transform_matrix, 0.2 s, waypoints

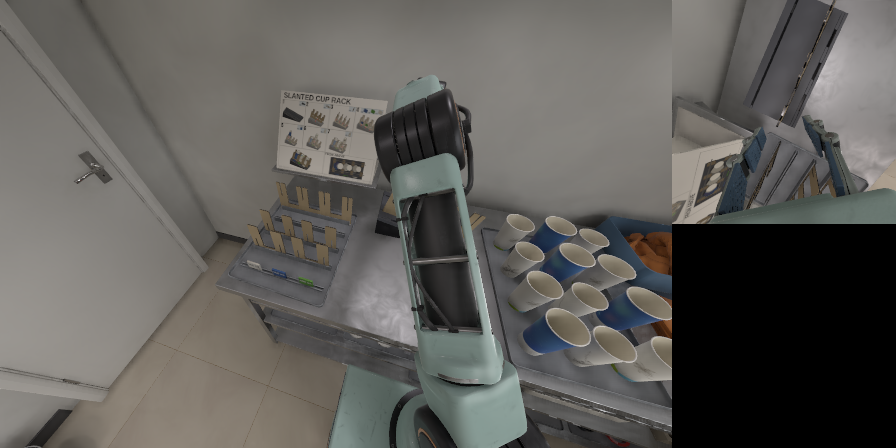R 658 134 1113, 13 4 -99, -77 -63 -13, 66. Base. Head 17 47. Camera -4 159 1570, 65 20 -73, 29 -96 0
matrix: 0.625 -0.770 0.129 0.658 -0.779 -0.626 0.042 0.134 0.048 -0.127 -0.991 1.113; gripper: 0.066
base: 0.000 0.000 0.000
head: 0.297 0.819

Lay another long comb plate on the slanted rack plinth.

matrix: 0.845 -0.485 0.226 0.650 -0.496 -0.868 -0.009 0.248 0.200 -0.105 -0.974 1.087
base: -0.001 0.000 0.000
